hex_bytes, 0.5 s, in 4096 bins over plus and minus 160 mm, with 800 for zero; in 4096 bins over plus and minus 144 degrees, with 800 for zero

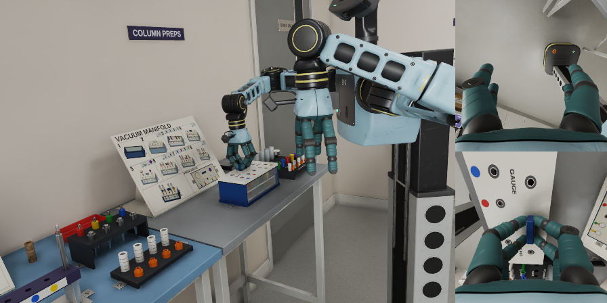R 21 344 1213, 5 100 -2, -82 5 57, 6, tips 19 -12 130, 19 10 130, -19 10 130, -19 -12 131. L 152 185 656, 0 100 0, 4 0 100, 112, tips 19 66 131, 19 -66 131, -19 -66 131, -19 66 131. Base. Camera 451, -2 23 97, 100 9 0

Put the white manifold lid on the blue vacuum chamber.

8027FF7B3800800800C4F80072883F80093286180092C8618006E9866800800800800800800000800800800800800800800800800800800800800800800
